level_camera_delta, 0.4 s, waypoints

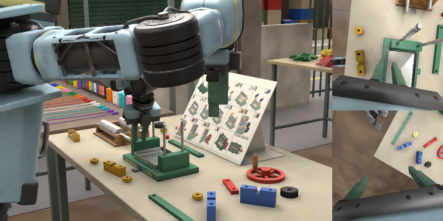R 108 226 1014, 0 100 0, 27 0 96, 110. L -98 445 1522, -14 94 32, 92 1 39, 23. Base. Camera 544, 0 23 97, 100 2 0

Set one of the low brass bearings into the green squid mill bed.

R500500500 L484480491502535500569 B500500500
